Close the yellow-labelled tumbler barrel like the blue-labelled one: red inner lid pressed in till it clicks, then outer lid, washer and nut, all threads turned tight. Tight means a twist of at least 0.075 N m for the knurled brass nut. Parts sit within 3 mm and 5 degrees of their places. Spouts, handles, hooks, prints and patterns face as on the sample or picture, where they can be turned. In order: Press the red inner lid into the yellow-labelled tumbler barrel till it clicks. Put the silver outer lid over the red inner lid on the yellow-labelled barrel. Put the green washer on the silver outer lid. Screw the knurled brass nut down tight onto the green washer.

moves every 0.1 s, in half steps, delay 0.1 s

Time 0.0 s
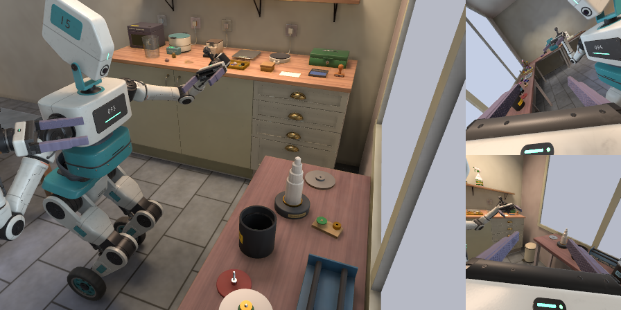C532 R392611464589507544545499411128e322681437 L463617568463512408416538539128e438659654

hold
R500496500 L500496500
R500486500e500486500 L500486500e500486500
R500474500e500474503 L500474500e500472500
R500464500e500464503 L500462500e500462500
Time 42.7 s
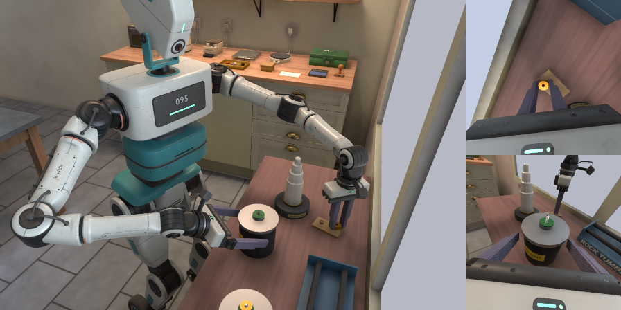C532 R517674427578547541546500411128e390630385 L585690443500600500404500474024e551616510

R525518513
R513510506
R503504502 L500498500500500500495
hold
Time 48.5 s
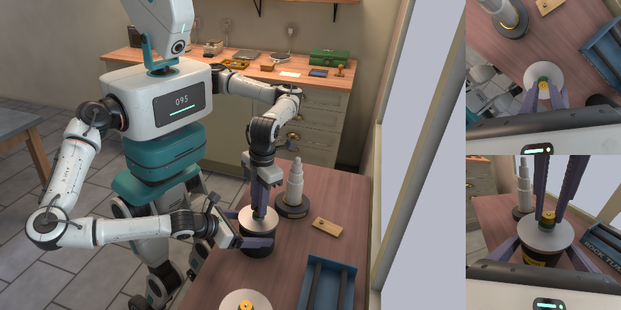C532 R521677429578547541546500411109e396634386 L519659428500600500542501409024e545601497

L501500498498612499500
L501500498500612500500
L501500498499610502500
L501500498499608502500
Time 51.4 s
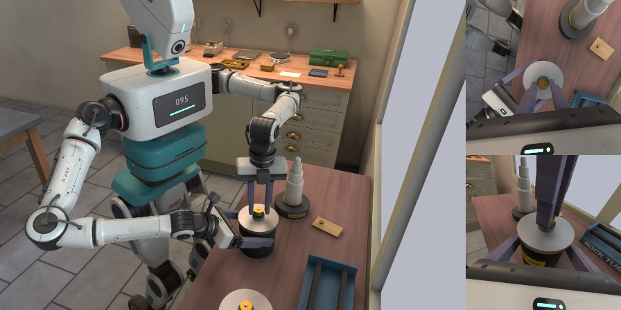C532 R521677429578547541546500411109e396634386 L519659427500600500600500505034e545599497

L500500500500408500500
L500500500500394500500
L500500500500394500500
L500500500500394500500
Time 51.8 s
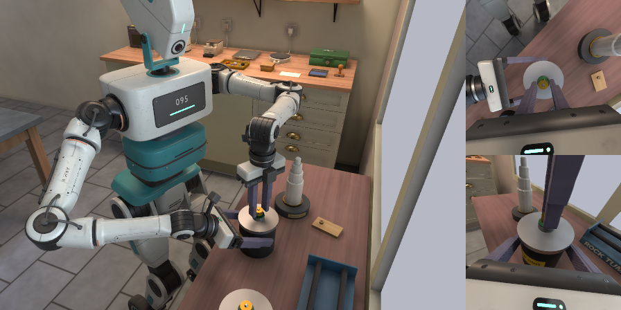C532 R521677429578547541546500411109e396634386 L519659427500600500577500564034e545599497

L500500500500392500500
L500500500500392500500
L500500500500394500500
L500500500499394502500
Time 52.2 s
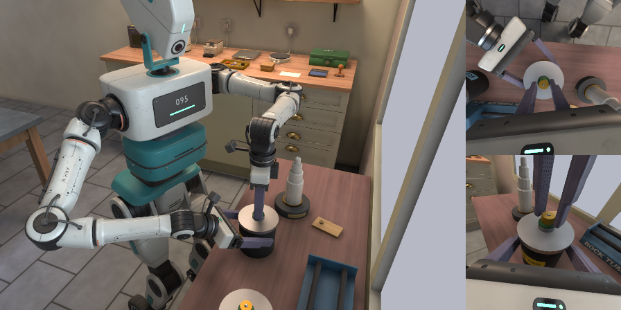C532 R521677429578547541546500411109e396634386 L519659427500600500505500600034e545599497

L500500500499394502500
L500500500500392500500
L500500500500392500500
L500500500500394500500e501508498
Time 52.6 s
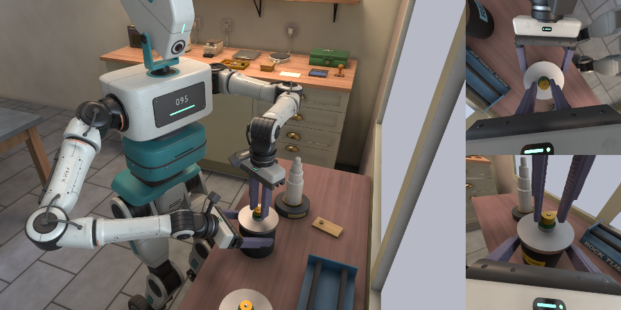C532 R521677429578547541546500411109e396634386 L519659427500600500430500572034e545599497

L500500500500394500500
L500500500500394500500
L499500502500394500500
L500500500500392500500
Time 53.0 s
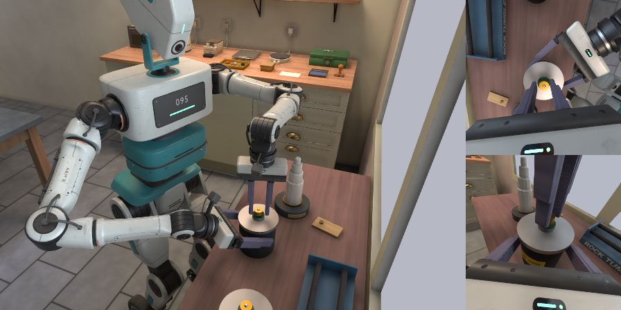C532 R521677429578547541546500411109e396634386 L519659427500600500400500499034e545600497

L500500500500392500500
L500500500500394500500
L500500500501394498500
L500500500500392500500
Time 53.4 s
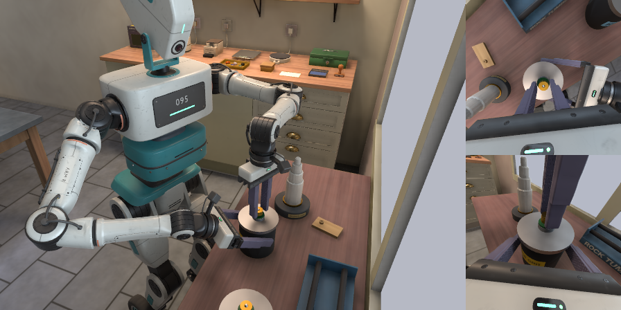C532 R521677429578547541546500411109e396634386 L519659427500600500433500426034e545601498

L500500500500392500500
L502500501500394500500
L500500500500394500500
L500500500500394500500
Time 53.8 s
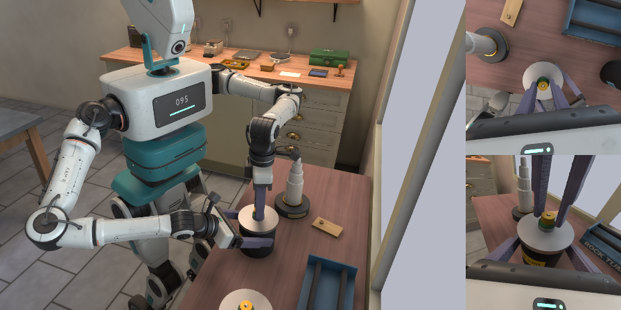C532 R521677429578547541546500411109e396634386 L519659427500600500508500400034e545601497

L500500500502398501486
L500500500502428501500
L500500500500460500500
L500500500498482499500
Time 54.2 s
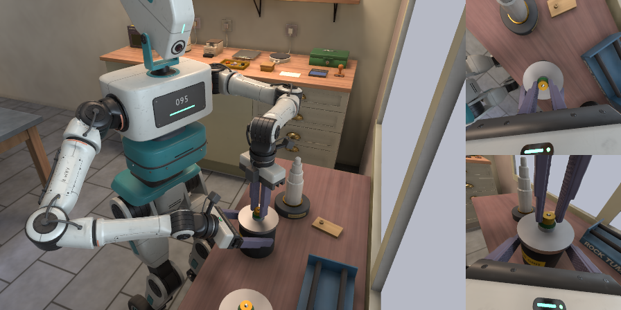C532 R521677429578547541546500411109e396634386 L519659428499600501566501425024e545601497

hold
hold
L502500497498502499495
hold
hold
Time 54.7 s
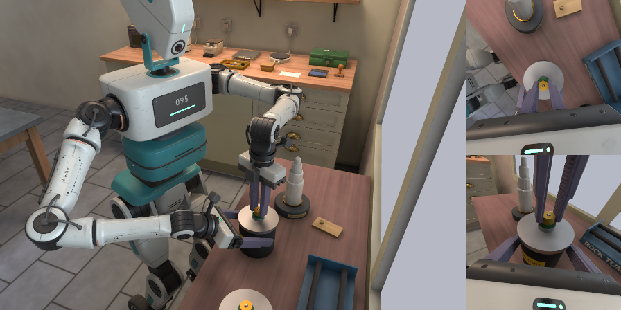C532 R521677429578547541546500411109e396634386 L519659428499600500569501428024e545601497

L502500497498546499500
L502500497498592499500
L501500498498608499500
L501500498498610499500
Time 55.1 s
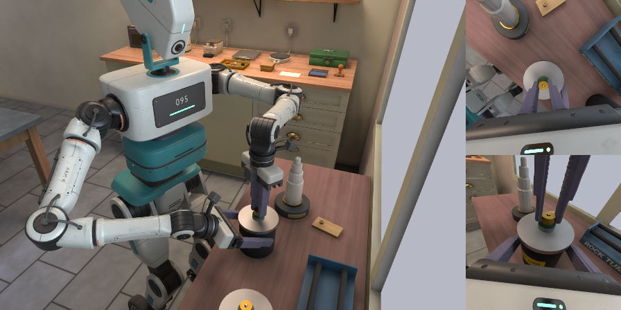C532 R521677429578547541546500411109e396634386 L519659427500600501542501409024e545601497

L501500498500612500500
L501500498499610502500
L501500498497608500500
L501500498498608499500
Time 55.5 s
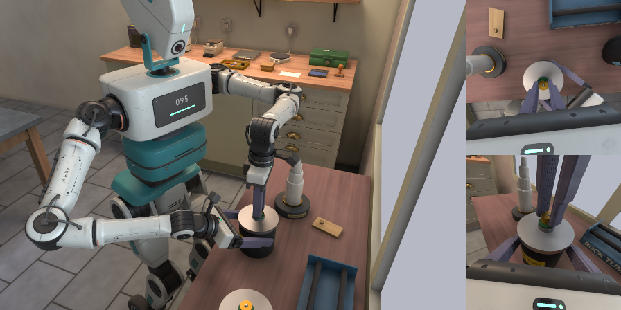C532 R521677429578547541546500411109e396634386 L519659427500600501460500409024e545601497

L501500498499610502500
L503500500499610502500
L503500500499608502500
L503500500499608502500
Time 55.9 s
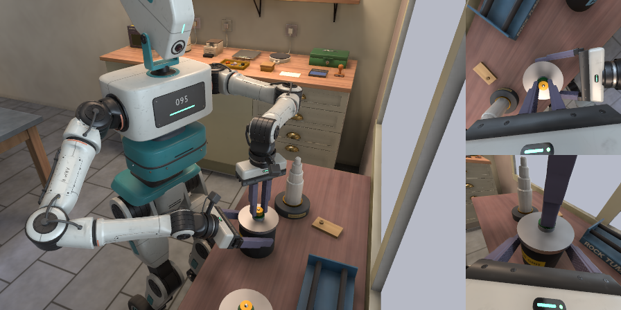C532 R521677429578547541546500411109e396634386 L519659427500600501405500469024e545600497

L503500500499608502500
L503500500499608502500
L503500500499610502500
L503500500500610500500
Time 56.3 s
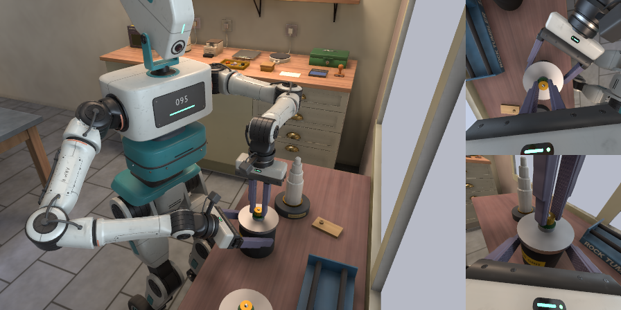C532 R521677429578547541546500411109e396634386 L519659427500600500413500549024e545600497

L503500500500608500500
L503500500500608500500
L503500500500608500500
L504500498500608500500
